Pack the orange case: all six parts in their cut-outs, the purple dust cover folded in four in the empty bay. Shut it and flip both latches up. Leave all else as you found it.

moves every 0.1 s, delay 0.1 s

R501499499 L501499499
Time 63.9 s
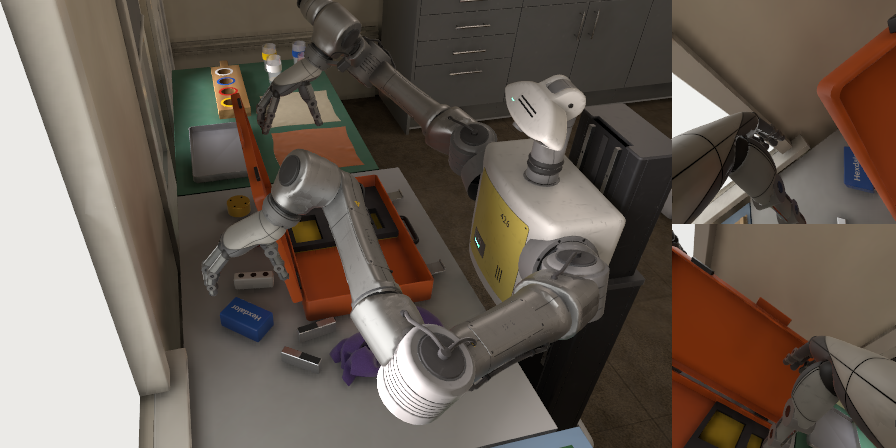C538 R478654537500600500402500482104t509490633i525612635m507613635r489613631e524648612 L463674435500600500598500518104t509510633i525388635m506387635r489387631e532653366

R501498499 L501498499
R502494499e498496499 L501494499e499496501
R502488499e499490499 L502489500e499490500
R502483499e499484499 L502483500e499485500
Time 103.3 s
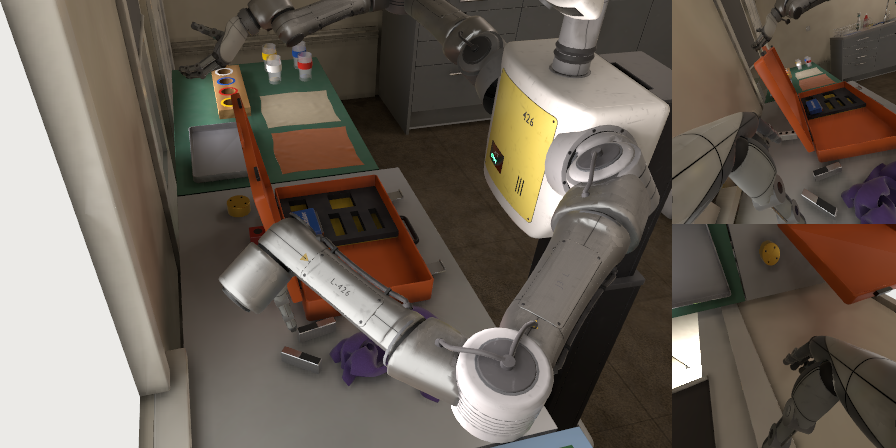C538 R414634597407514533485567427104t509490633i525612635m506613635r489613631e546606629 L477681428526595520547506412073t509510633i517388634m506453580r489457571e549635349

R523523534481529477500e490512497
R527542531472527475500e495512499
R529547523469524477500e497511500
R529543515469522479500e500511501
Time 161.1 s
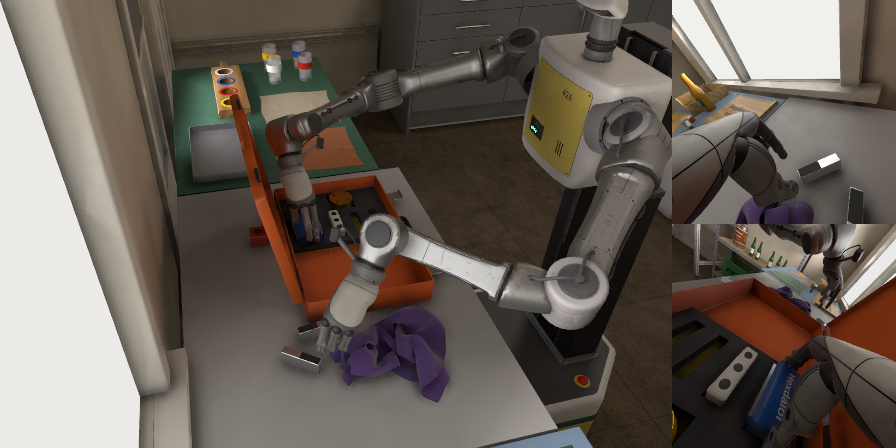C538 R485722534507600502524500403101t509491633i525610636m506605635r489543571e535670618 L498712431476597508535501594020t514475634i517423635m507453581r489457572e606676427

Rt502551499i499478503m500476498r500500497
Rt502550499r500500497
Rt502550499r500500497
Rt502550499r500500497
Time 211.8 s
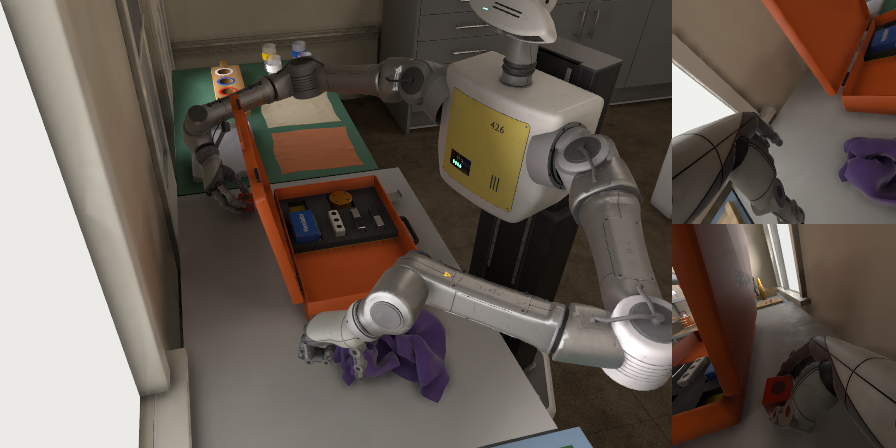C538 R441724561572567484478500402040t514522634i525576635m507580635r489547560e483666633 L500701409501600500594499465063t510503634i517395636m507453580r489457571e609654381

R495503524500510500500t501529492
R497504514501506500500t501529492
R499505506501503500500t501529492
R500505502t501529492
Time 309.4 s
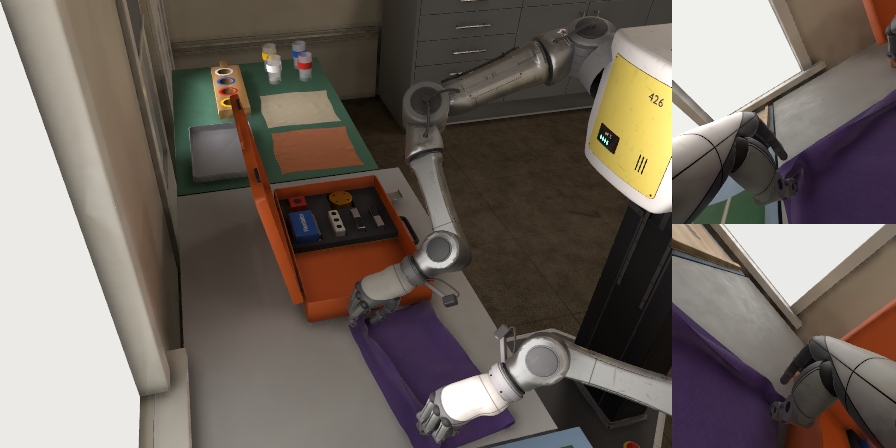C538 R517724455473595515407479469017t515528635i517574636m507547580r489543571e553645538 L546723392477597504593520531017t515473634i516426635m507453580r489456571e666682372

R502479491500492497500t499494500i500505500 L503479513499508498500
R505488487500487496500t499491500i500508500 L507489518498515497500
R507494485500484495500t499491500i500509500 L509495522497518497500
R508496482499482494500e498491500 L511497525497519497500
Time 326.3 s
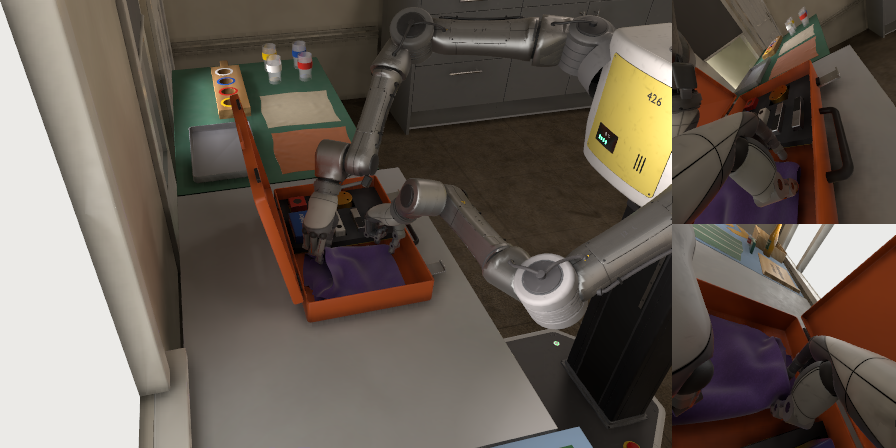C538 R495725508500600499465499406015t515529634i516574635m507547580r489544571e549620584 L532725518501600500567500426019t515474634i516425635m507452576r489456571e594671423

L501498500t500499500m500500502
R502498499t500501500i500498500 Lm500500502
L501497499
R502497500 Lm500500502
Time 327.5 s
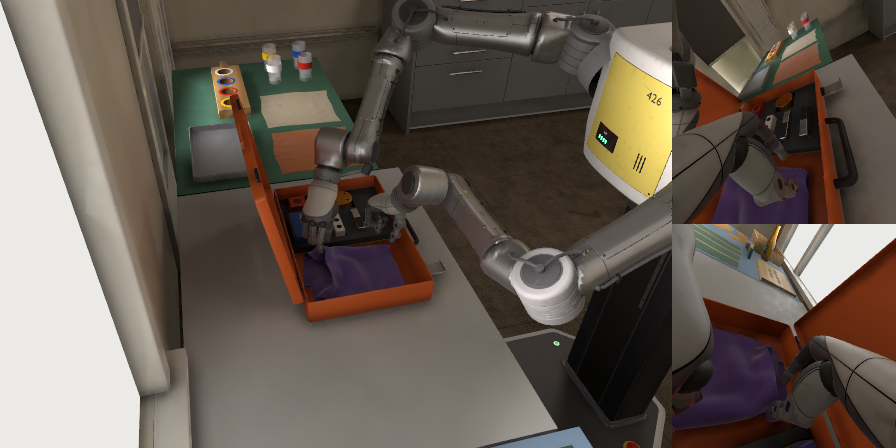C538 R495715508500600499465499406014t515529634i517572635m507547580r489543571e550613585 L532715518500600500567500426019t515474634i517425635m507453580r489456571e592667421

R502456501501496506500t498490500i499510500e505475509 L516468489505503504500t499510500i500490500
R503451503501492510500t498489500i499511500e509468513 L524471483509506509500
R504445502501489513500t498489500i500511500e511468515 L532477478512508511500
R505443503501488514500t498489500i500511500e514472520 L536481475513508511500
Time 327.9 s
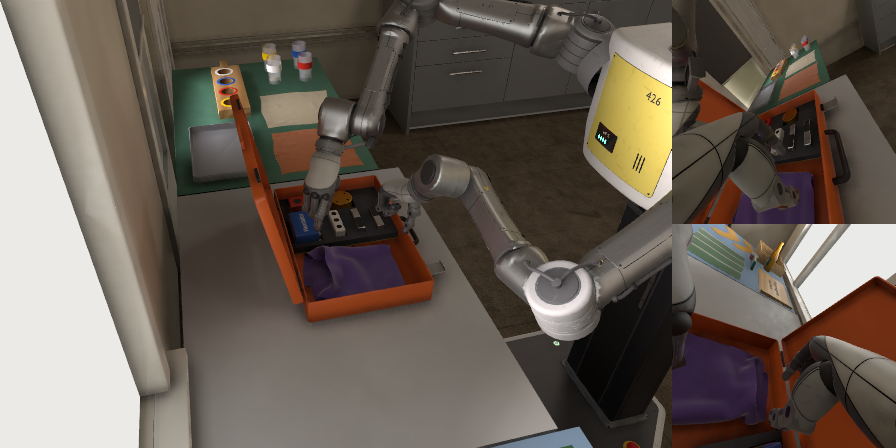C538 R495696510489599500472497404032t513518634i516584635m507547580r489543571e553600591 L539702513491599509562513422034t513484634i517415635m507453580r489456571e595665411

R504443504501488514500t498489500i500511500e515476520 L538490474513508511500
R503445505500488514500t498489500i500511500e516478520 L538500474512508512500
R500446505500488514500t498489499i500511500e515481517 L538510474512508512500
R497447504501489514500 L538517475512508511500
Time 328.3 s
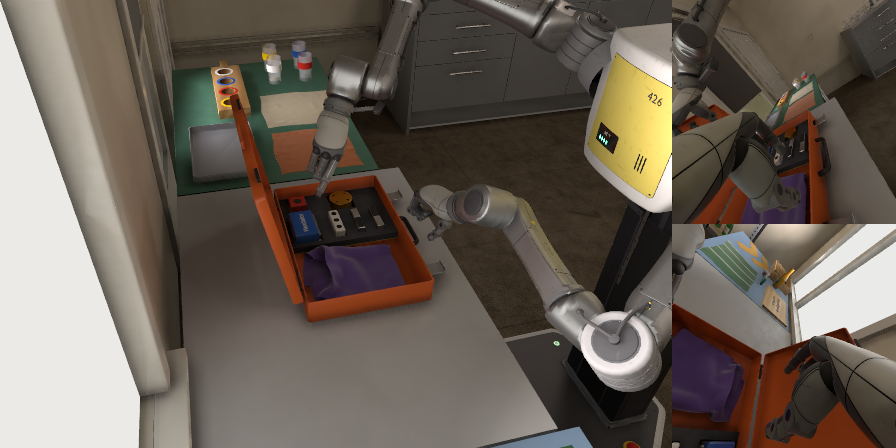C538 R495672512468595496491493401053t511504634i516598636m507547580r489543571e560588600 L554699503476593528548537421035t513484634i517414635m507453580r489456571e613674393

R490450502501489514500 L536523476512507510500
R482455500500490512500 L532526478511506509500
R473461499500492510500 L525523482508505507500
R466466498501494508500 L517517488505504504500
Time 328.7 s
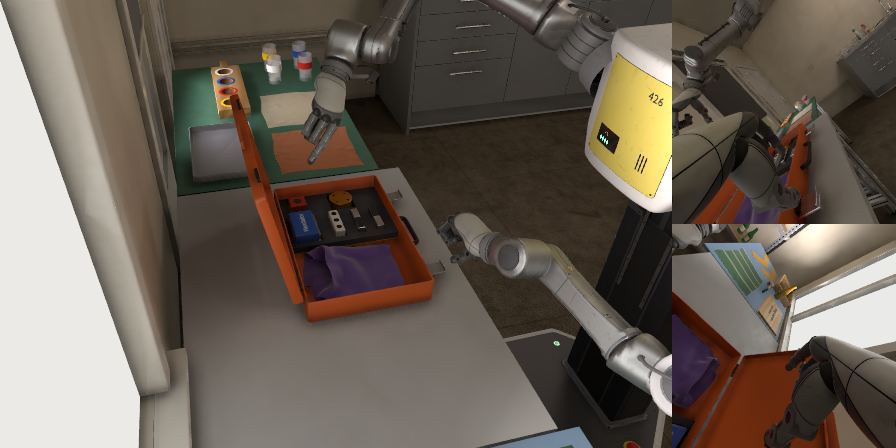C538 R488651512452587491508493400061t510499633i516604635m507547580r489543571e564584605 L568708494467583545534555424035t513484634i517414635m507453580r489456571e638682381

R460471497501495506500e485510480 L509510494503502502500
R457475496500495506500e483512475 L504504498
R458476496500495506500
R462478497500496506500
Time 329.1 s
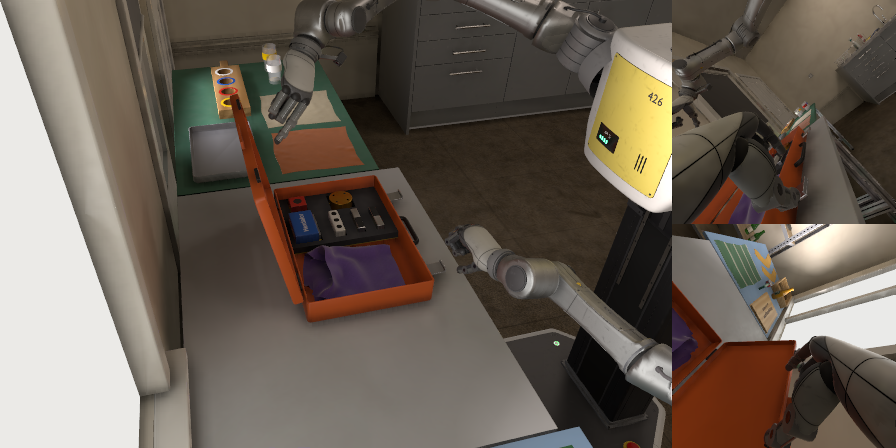C538 R470640511445582487516495401061t510498633i516604635m507547580r489543571e559588599 L571711492465580549531559425035t513484634i517414635m507453580r489456571e645683378

R470483497500497505500
R480489498500498504500
R490493499
hold
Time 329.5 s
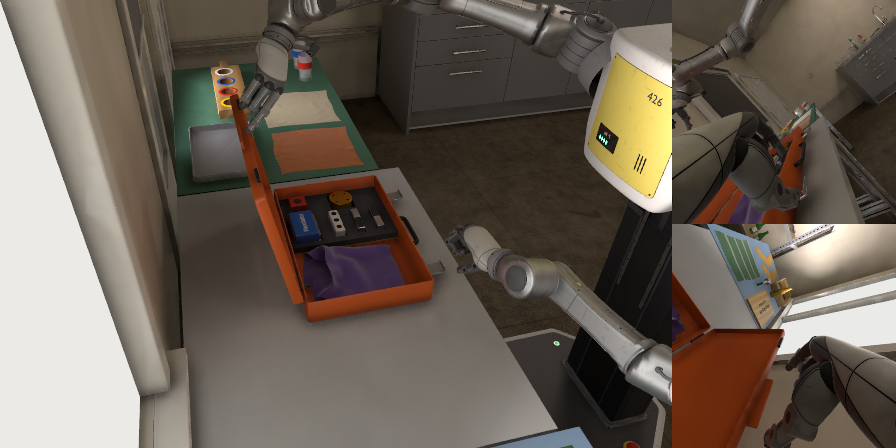C538 R459634510441580484521496402061t510498633i516604635m507547580r489543571e554593589 L571711492465580548531559425035t513484634i517414635m507453580r489456571e645683378

hold
hold
hold
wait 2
R501499501
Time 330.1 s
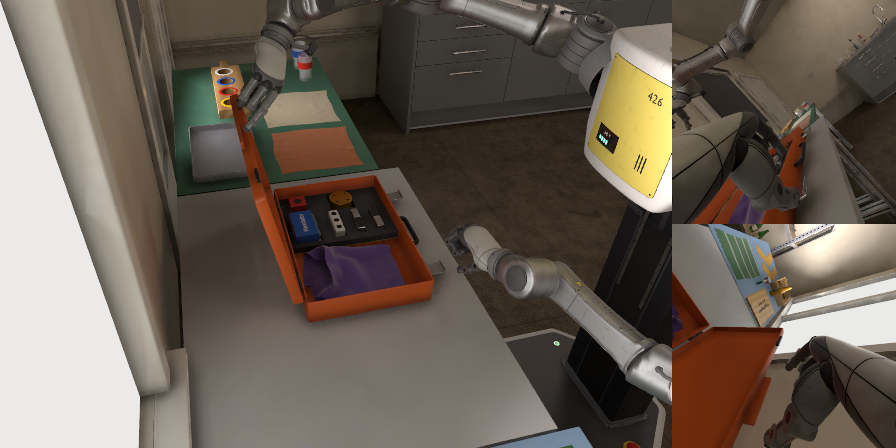C538 R457633509441579484521496402061t510498633i516604635m507547580r489543571e553593589 L571711492465580549531559425035t513484634i517414635m507453580r489456571e645683378

hold
hold
L496497501498500499500
L490493503495500497500
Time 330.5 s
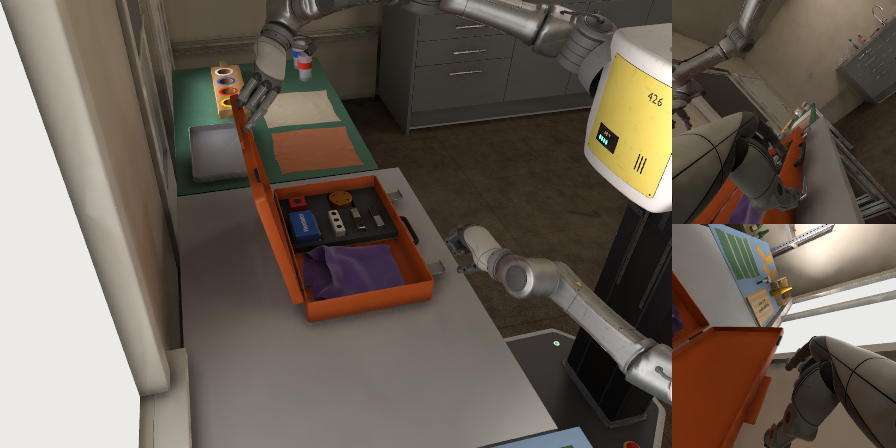C538 R457633510441579484521496402061t510498633i516604635m507547580r489543571e553593589 L570711492466581548531558425035t513484634i517414635m507453580r489456571e645683378

L479488507492500494500
L469484509489500491500
L463484510486500490500
L460485510485499490500
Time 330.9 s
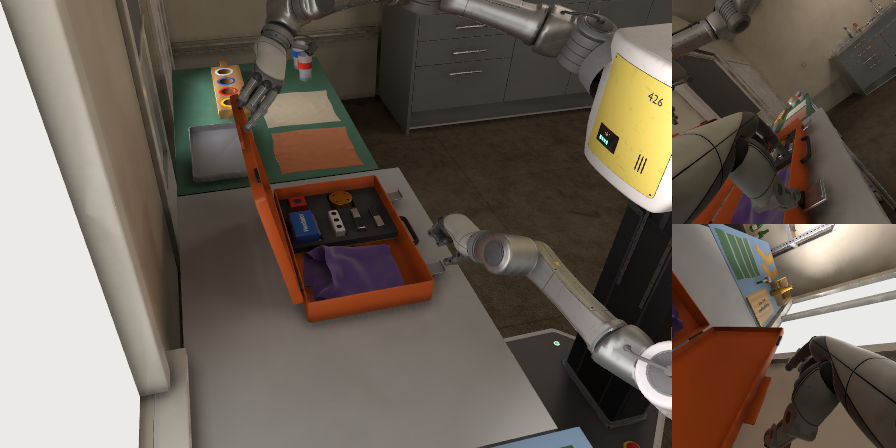C538 R457633510441579484521496402061t510498633i516604635m507547580r489543571e553593589 L560706495474589537536545418035t513484634i517414635m507453580r489456571e629674379

L457489510487499491500
L455493509489499492500
L453499507490499494500
L452503506491500495500
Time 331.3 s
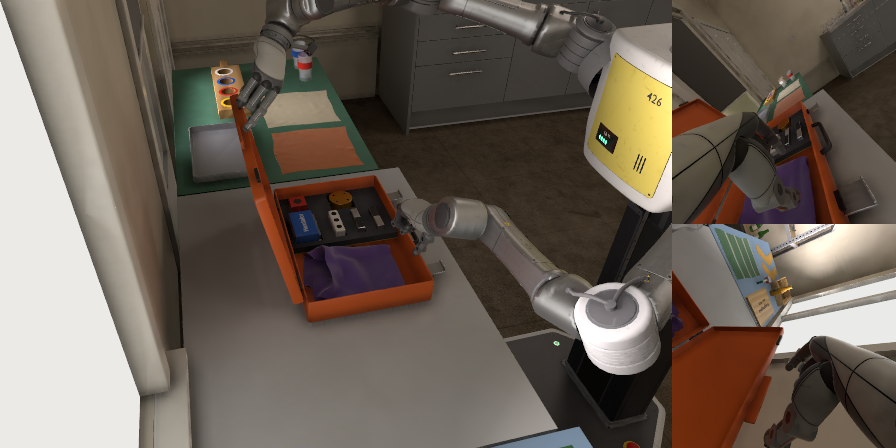C538 R457633510441579484521496402061t510498633i516604635m507547580r489543571e554593589 L541704498486597520542524412035t513484634i517414635m507453580r489456571e604654388

L452506505492500495500
L452507505492499495500
L452507505492499495500
L454507505492499495500
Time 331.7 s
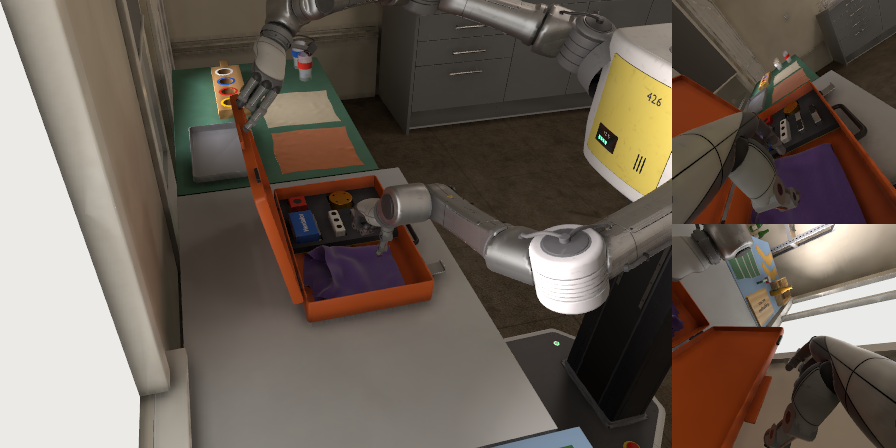C538 R457633510441579484521496402061t510498633i516604635m507547580r489543571e554593589 L521707500495600509543510410035t513484634i517414635m507453580r489456571e588639403

L463510504493499496500
L474514502495500498500
L484517499
L489518498
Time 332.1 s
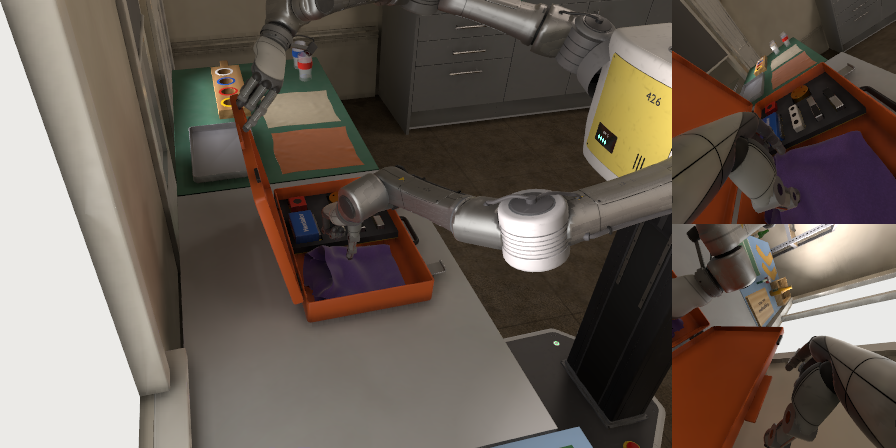C538 R457633510441579484521496402061t510498633i516604635m507547580r489543571e554593589 L506713501501600500544500410035t513484634i517414635m507453580r489456571e580637422

L493520497
L495520498
L494519497
L493516497
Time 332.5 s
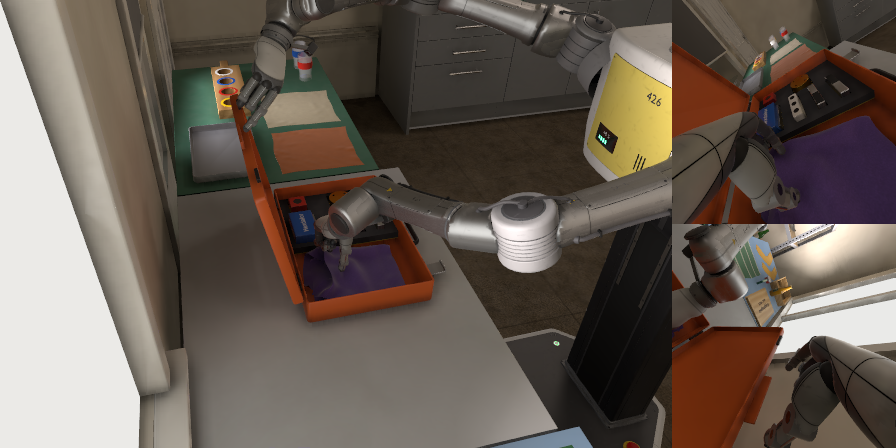C538 R457633510441579484521496402061t510498633i516604635m507547580r489543571e554593589 L502721500501600500544500410035t513484634i517414635m507453580r489456571e580643428

L491510496
L490505496
L490502496
L491500495
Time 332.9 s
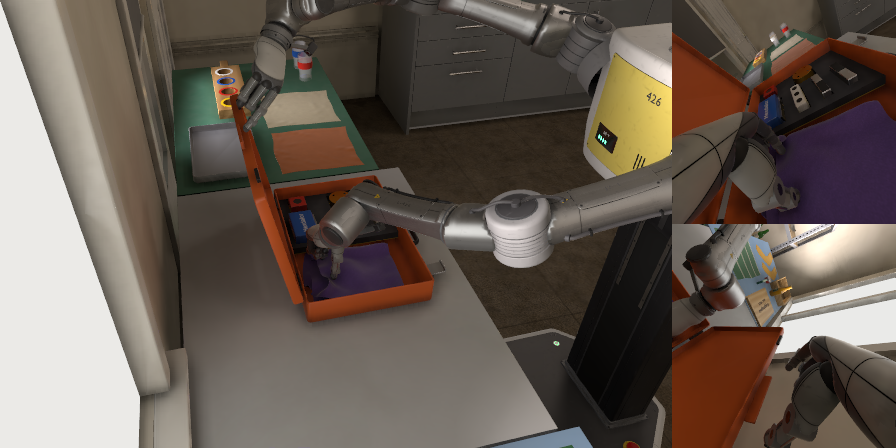C538 R457633510441579484521496402061t510498633i516604635m507547580r489543571e554593589 L497726499501600500544500410035t513484634i517414635m507453580r489456571e580647436

L495493495
L500484497
L504475497e496484488
L508470497
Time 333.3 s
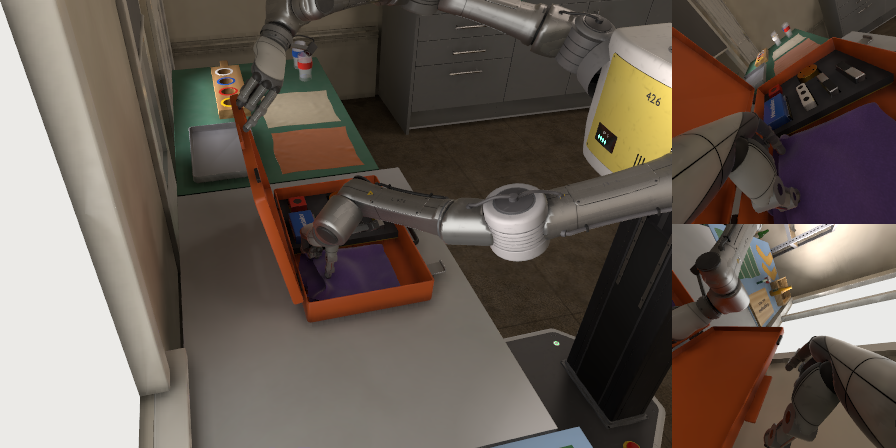C538 R457633510441579484521496402061t510498633i516604635m507547580r489543571e554593589 L495723498500600500544500410035t513484634i517414635m507453580r489456571e580646439

L509467497
L509469498
L508474499
L506482499500500499500
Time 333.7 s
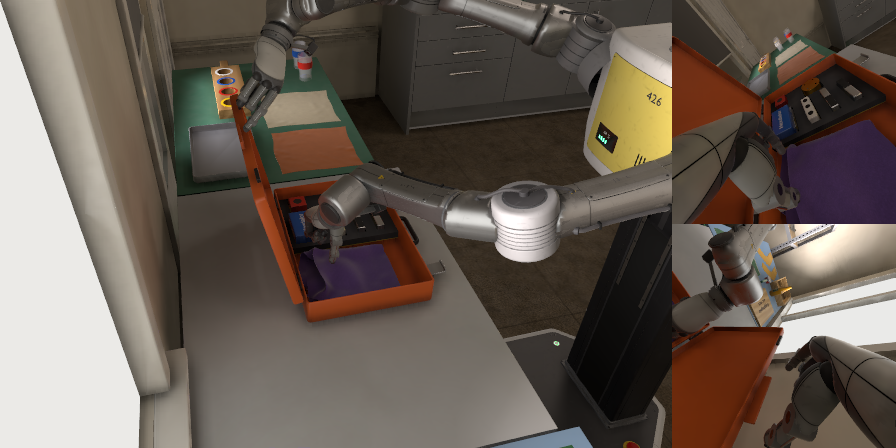C538 R457633510441579484521496402061t510498633i516604635m507547580r489543571e554593589 L497710497500600500544500410035t513484634i517414635m507453580r489456571e579638429

L504490498
L503496499
hold
hold
hold
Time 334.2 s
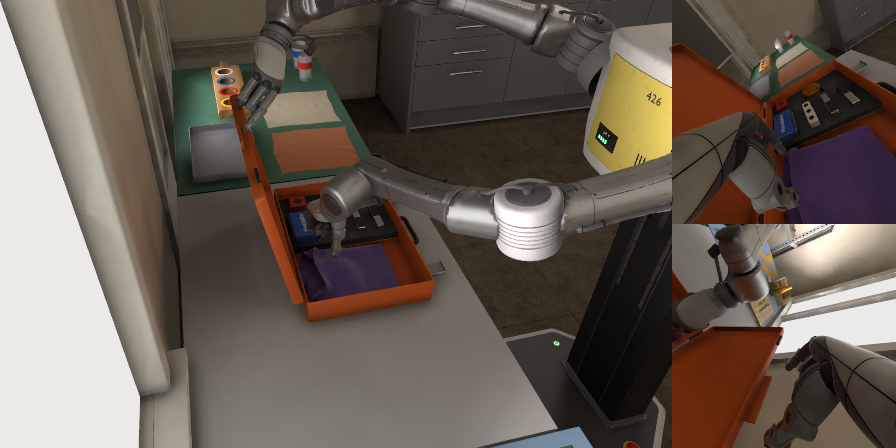C538 R457633510441579484521496402061t510498633i516604635m507547580r489543571e554593589 L498706497501600500544499410035t513484634i517414635m507453580r489456571e579635426

hold
L503498499
hold
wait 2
L507498499501500501500
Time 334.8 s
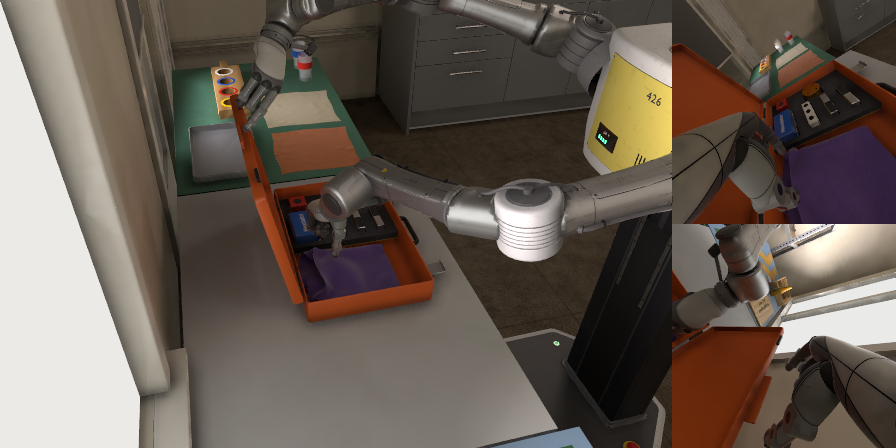C538 R457633510441579484521496402061t510498633i516604635m507547580r489543571e554593589 L499706497501600500544499410035t513484634i517414635m507453580r489456571e579635426

L515498499502500502500
L527497497505500504500e508497468
L538495497507500505500e513498458
L547494496509500506500
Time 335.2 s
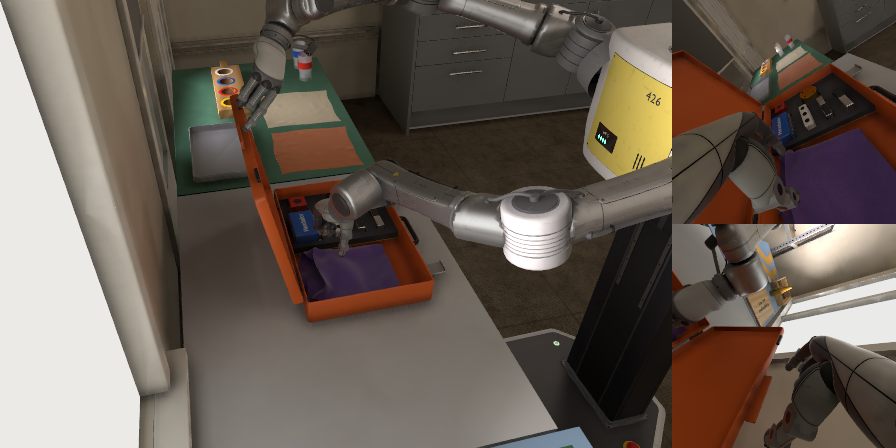C538 R457633510441579484521496402061t510498633i516604635m507547580r489543571e554593589 L504706497497600503544504410035t513484634i517414635m507453580r489456571e581634418

L553494497510501506500
L555496497510501506500
L555496498510501506500
L555498497511501506500
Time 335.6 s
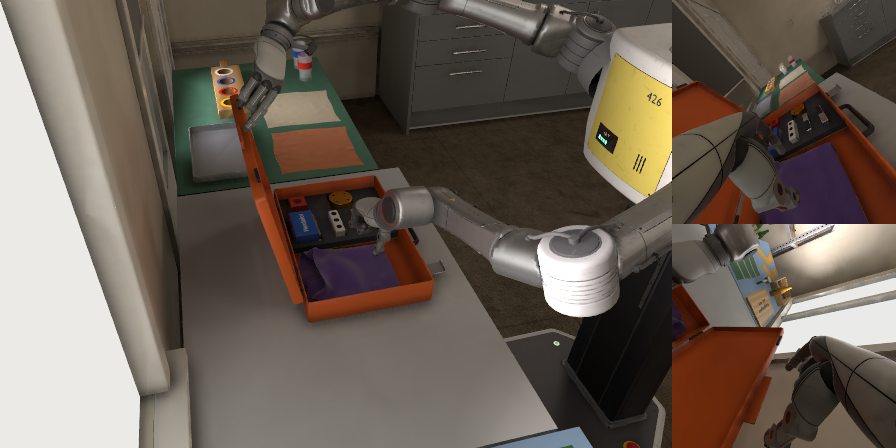C538 R457633510441579484521496402061t510498633i516604635m507547580r489543571e554593589 L524703496488598515542519411035t513484634i517414635m507453580r489456571e591639397

L554499496511501506500
L551503496511501507500
R502500499 L548507495510501507500
R500505499 L545511494510501507500
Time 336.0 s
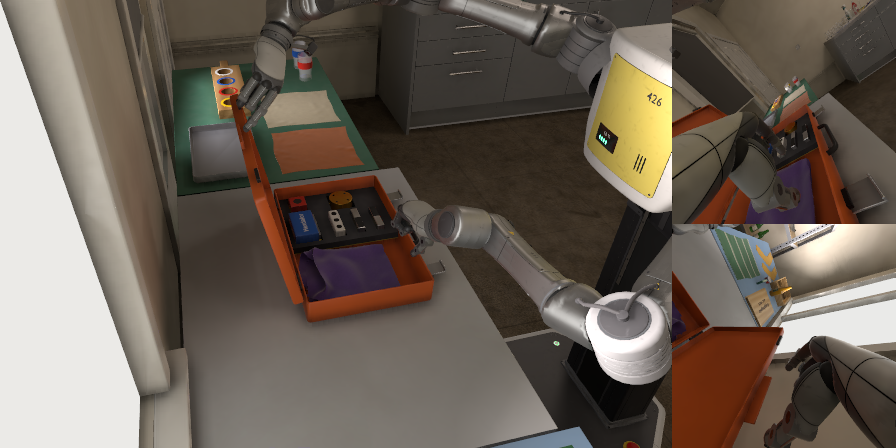C538 R457633510441579484521496402061t510498633i516604635m507547580r489543571e554593589 L545703495478593530539536415035t513484634i517414635m507453580r489456571e610659384

R498512499 L543513494510501507500
R497518499e495509492 L540515494510500506500
R496521499 L536515494509500506500
R497519499 L528512495507500505500
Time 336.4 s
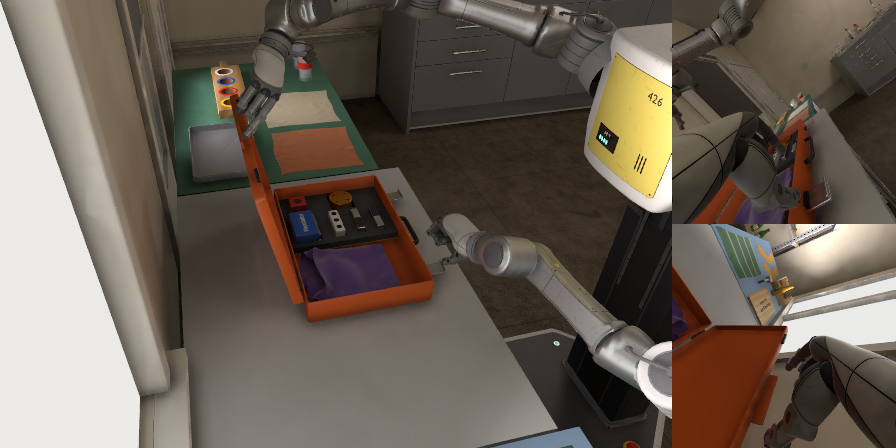C538 R456638509441579484521496402061t510498633i516604635m507547580r489543571e553596588 L563707493470585542534551421035t513484634i517414635m507453580r489456571e633676378

R498515499 L518509497505500503500
R499507500 L508504499
R500502500
L501500500
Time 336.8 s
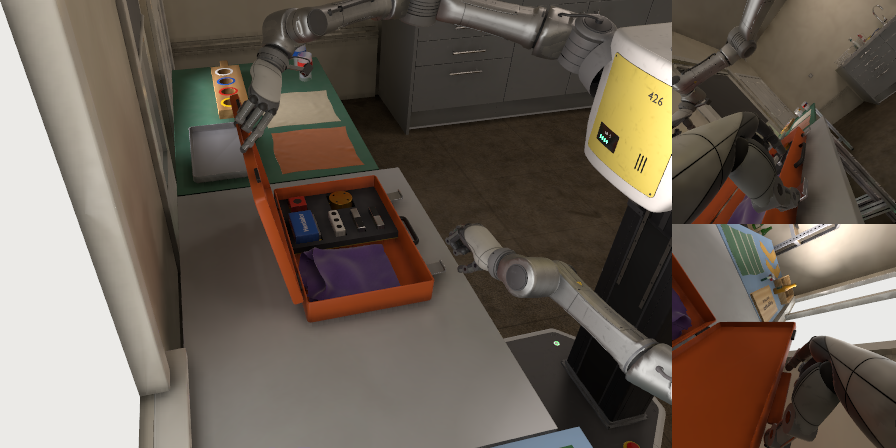C538 R455645509441579484521496402061t510498633i516604635m507547580r489543571e551599586 L571711492465580548531559425035t513484634i517414635m507453580r489456571e646682378

Rt500503500i500499500
Rt501507500i500495500
hold
Rt501506501i500496500
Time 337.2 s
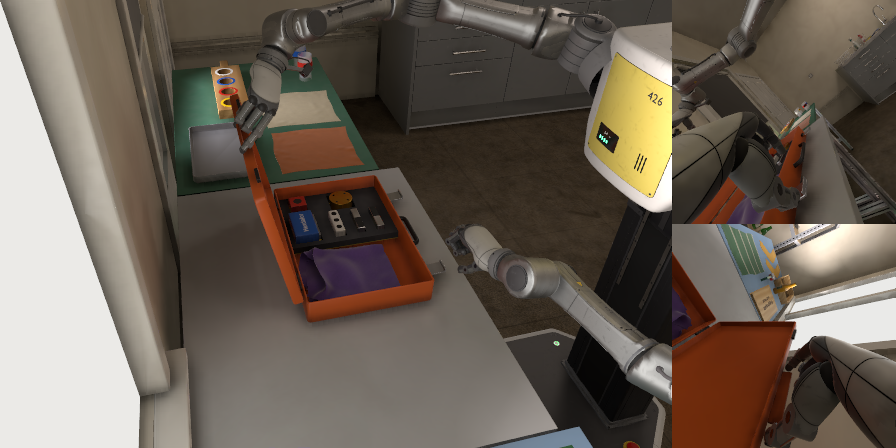C538 R454645509441579484521496402058t511501633i516602636m507547580r489543571e551599586 L571711492466580548531558425035t513484634i517414635m507453580r489456571e646682378

Rt500501501i500496500
Rt500501500i500496500
Rt500499500i501500500
Rt500508500i500494500m500500499r500500499
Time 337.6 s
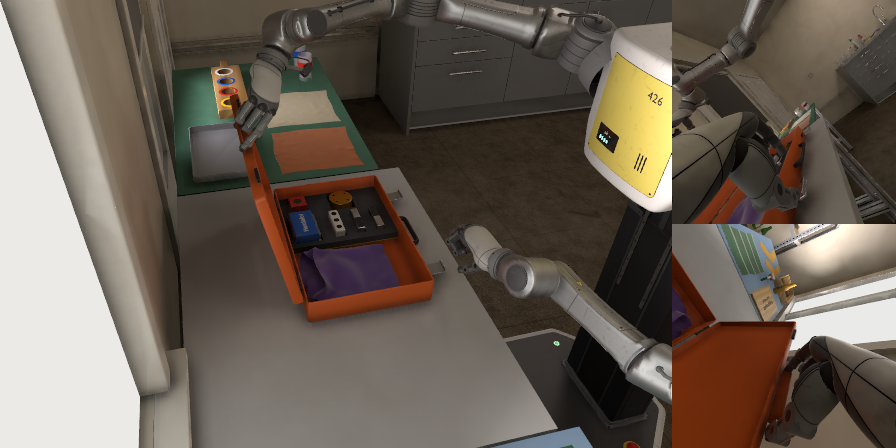C538 R454645509441579484521496402053t511503634i516597635m507547580r489543571e551599586 L571711492466580548531558425035t513484634i517414635m507453580r489456571e645682378

Rt501518500i501485500m500500496r500500497
Rt501524499i501478499
Rt501523499m500500497r500500497
Rt501524499i502476499m500500497r500500497
Rt501524499m500500497r500500497
Rt501524499m500500497r500500497
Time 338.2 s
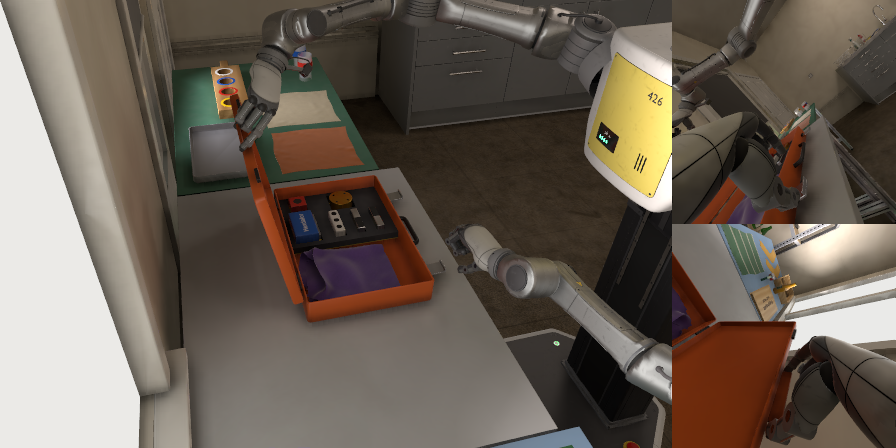C538 R454645509441579484521496402050t511505634i516596635m507547576r489543568e551599586 L571711492466580548531558425035t513484634i517414635m507453580r489456571e645682378

Rt501524498m500500497r500501497
Rt501524498m500500497r500501497
Rt501524498m500500497r500501497
Rt501524498m500500497r500501497 L500500500
Rt501524499m500501498
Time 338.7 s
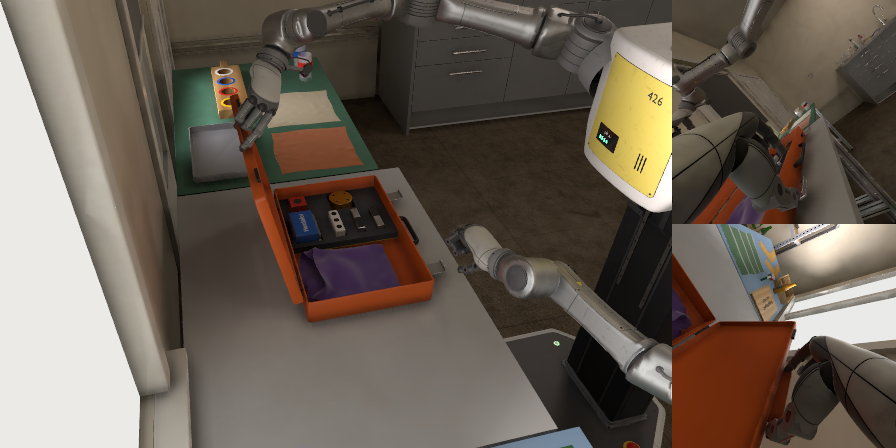C538 R454645509441579484521496402050t511505634i517595636m507547570r489545563e551599586 L571711492466580548531558425035t513484634i517414635m507453580r489456571e645682378

Rt501524499m500501498r500501499
Rt501524499r500501499
Rt501524498
Rt501524498
R505498501501500500500t501524498
R510497502t501524498
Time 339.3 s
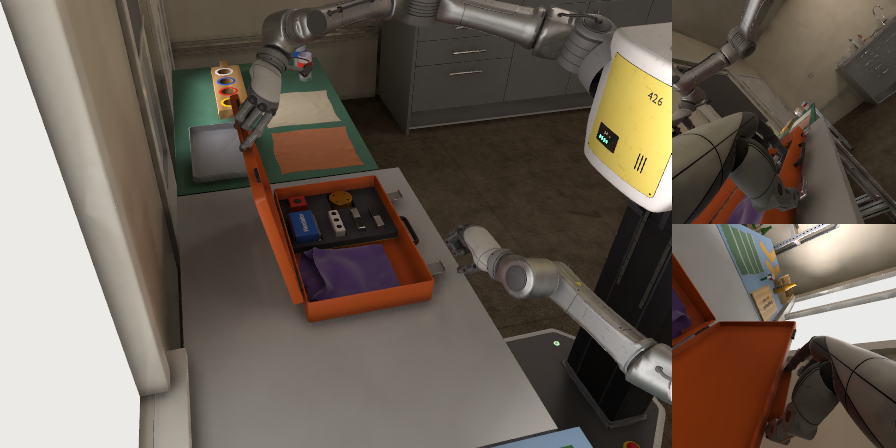C538 R454645509441579484521496402050t511505634i517595636m507548568r489546560e551599586 L571711492466580548531558425035t513484634i517414635m507453580r489456571e645682378

R520495504501500498500t501524499
R533492508501500496500t501524499e510485520
R543493510502500494500t501524499e516481526 L501499501
R549495512502500493500t501524498e517483528
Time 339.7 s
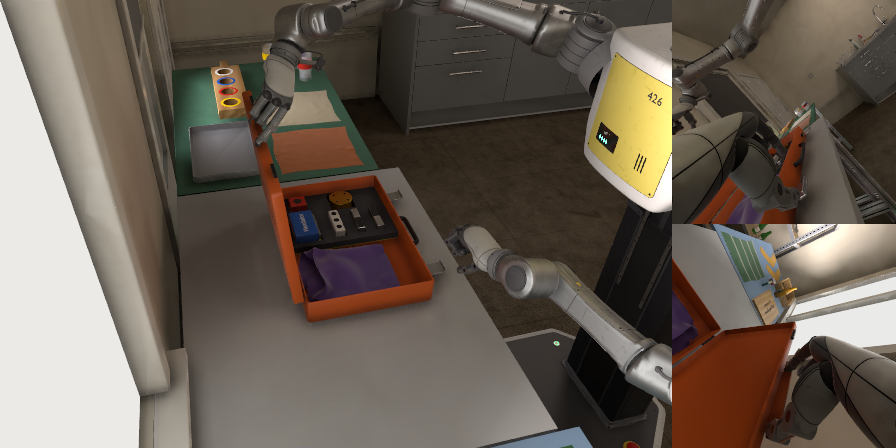C538 R464642511443581485520496402050t511505634i517595635m507548568r489546560e555595593 L571711492466580549531558425035t513484634i517414635m507453580r489456571e645682378

R551499512502499492500t501524498e518485527
R551502513502499492500t501525498e519487526
R551507512502500492500t501524499e518490524
R551510512502500492500t501524499e517493522
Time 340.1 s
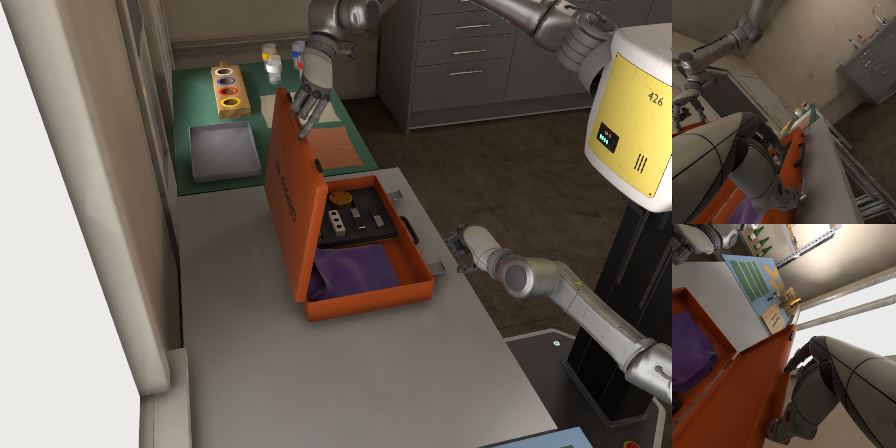C538 R486643517452587487520497402050t511506634i516596636m507548568r489546560e564587606 L571711492466580549531558425035t513484634i517414635m507453580r489456571e645683378

R550514512502499492500t501524499e516495520
R548518511503499492500t500524498
R546522511503500492500t500524498
R545525510502500492500t500524498
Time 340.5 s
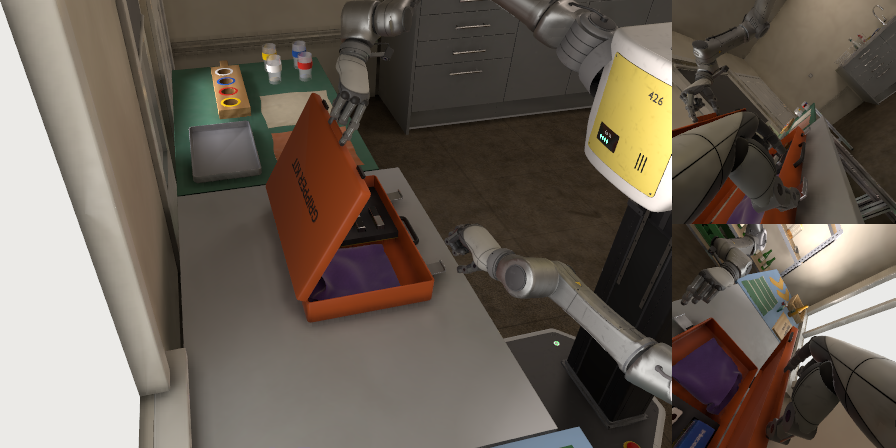C538 R506649522461591490520498402050t511506634i517596636m507548568r489546560e572584616 L571711492466580549531558425035t513484634i517414635m507453580r489456571e645682378

R543528510502499492500t500524498e510503512
R540531510502499492500t500524498
R537534508502500492500t500523498
R536538508502500492500t500523498
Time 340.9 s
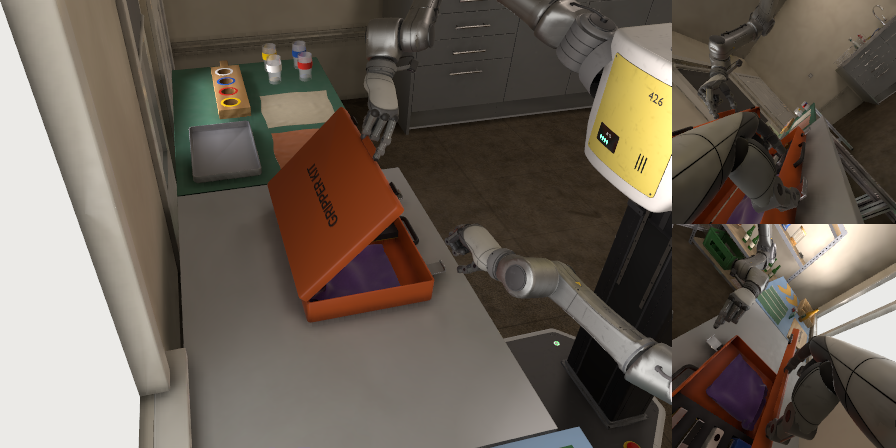C538 R524662527471595492519498402050t511506634i517596636m507548568r489546560e577585623 L571711492466580548531558425035t513484634i517414635m507453580r489456571e645683378

R533540507502499493500t501524498
R530542507502499493500t501524498e495512500
R526544506502500493500t500524498e491513496
R523546505501500493500t500523499e488516494
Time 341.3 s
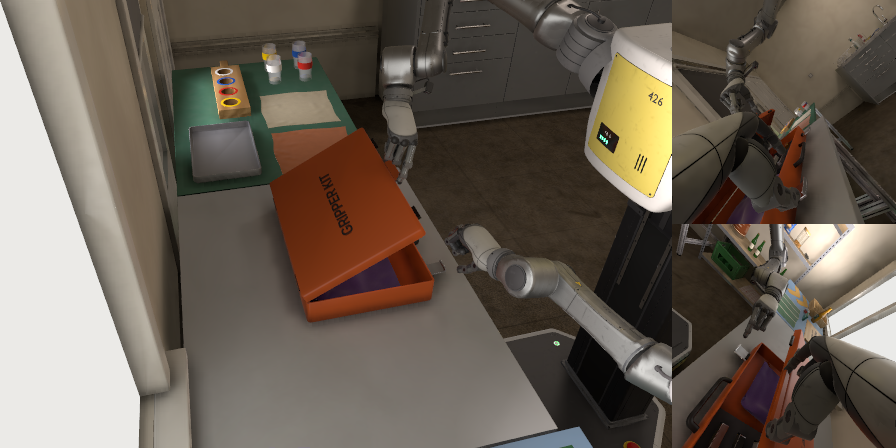C538 R538680530481598495519499402050t511506634i517596636m507548568r489546560e578590625 L571711492466580548531558425035t513484634i517414635m507453580r489456571e645683378

R519545504501499493500t500523499
R515541503502499494500t500523498
R511535502502500495500t500523498
R508527501501500496500t500523498
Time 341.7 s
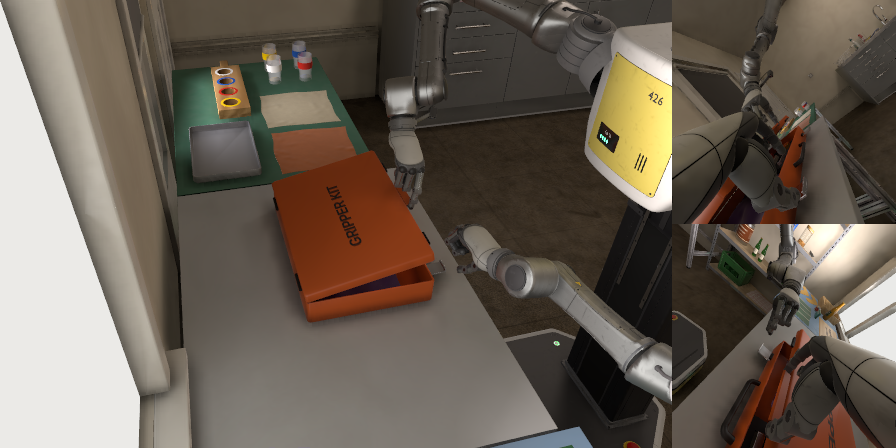C538 R544697532489599497519499402050t511506634i517596636m507548568r489546560e573597623 L570711492466580548531558425035t513484634i517414635m507453580r489456571e645682378

R506521501500500497500t500523499
R505517500500500498500t500523499
R504513500501500498500t500523499
R504510500t500524498
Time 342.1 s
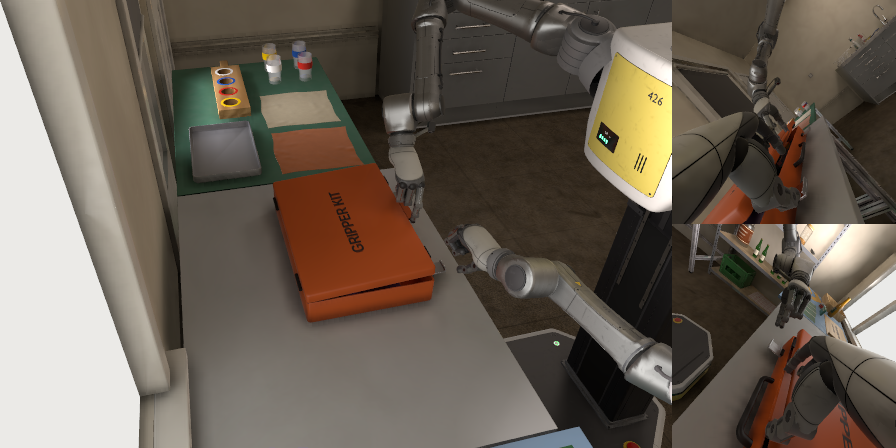C538 R547708532495600498519499402050t511506634i517596636m507548568r489546560e569603621 L570711492466580548531558425035t513484634i517414635m507453580r489456571e645682378

R503507500t500523498e495503494
R503505500500499499500t500524498
R503503500t500523498
R503502500t500523498
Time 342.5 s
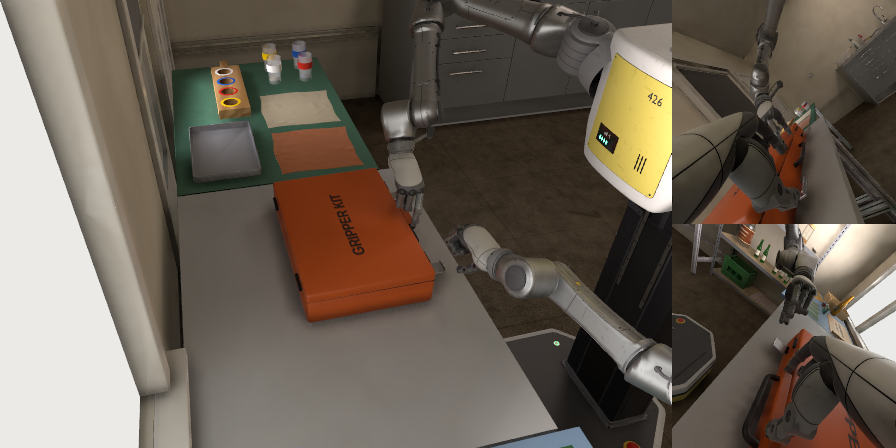C538 R547712532496600498519499402050t511506634i516596636m507548568r489546560e568605619 L570711492466580548531558425035t513484634i517414635m507453580r489456571e645683378

R502501500t500523498
Rt500523498
Rt500523499
Rt500523499
Rt500523499
R501499500t500523498
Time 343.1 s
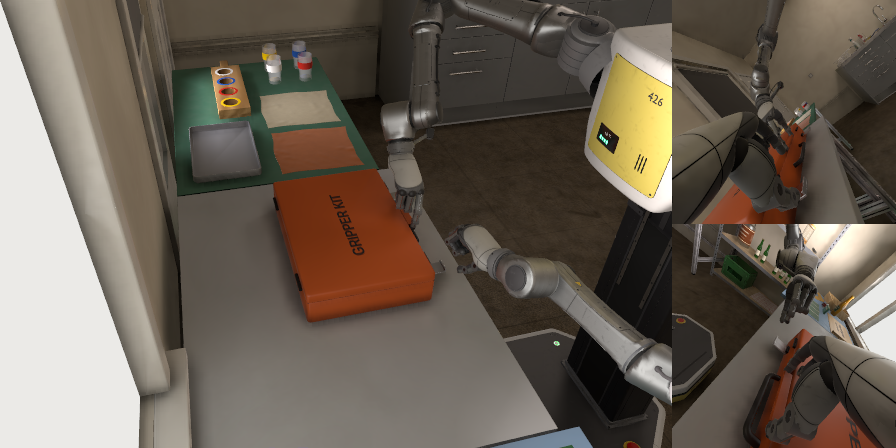C538 R547713532496600498519499402050t511506634i516596636m507548568r489546560e568605619 L571711492466580548531558425035t513484634i517414635m507453580r489456571e645683378

Rt500523498
Rt500523499
Rt500523499
Rt500523499
Rt500523498
Rt500523498
Rt500523498
Rt500516500i501483500
Rt500505500i500495500
Rt500499500i500501500
hold
Rt500499500
Rt500499500i500500501
Rt499497500i500502500
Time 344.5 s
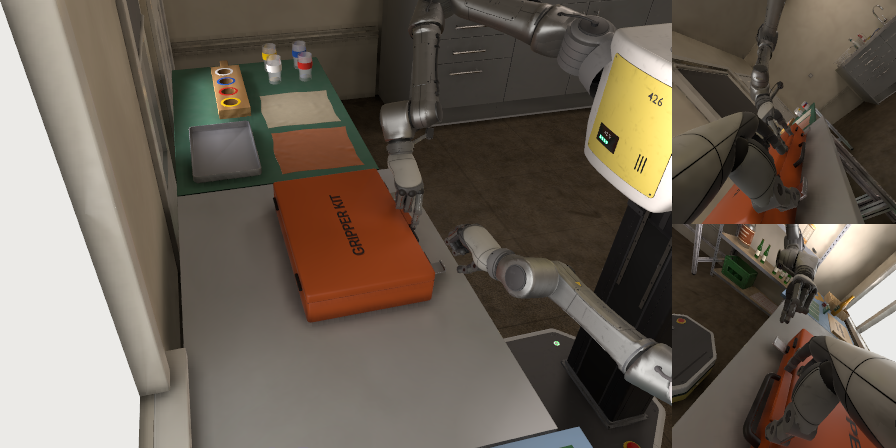C538 R547713533496600499520499402054t511504634i516599636m507548568r489546560e568605619 L571711492466580548531558425035t513484634i517414635m507453580r489456571e645683378

Rt499493500i500506500m500499504r500499504
Rt499495500m500498507r500499506
Ri500503500m500499509r500499506
Rm500500507r500499506
Ri500499500m500500505r500499505
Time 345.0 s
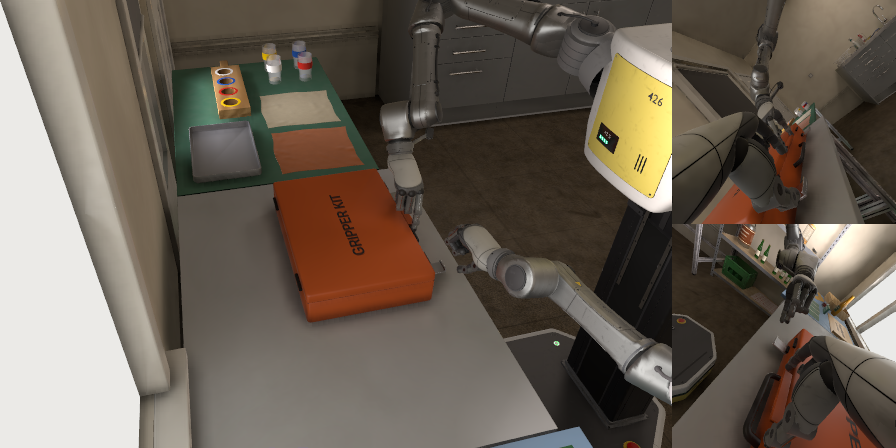C538 R547713533496600499520499402061t510498634i516604636m507547576r489545566e567605619 L571711492466580548531558425035t513484634i517414635m507453580r489456571e645683378

Rm500500503r500499504
hold
hold
R506495500m500500501r500500501 L496502503
R511490502t500502500i500499500 L491507506
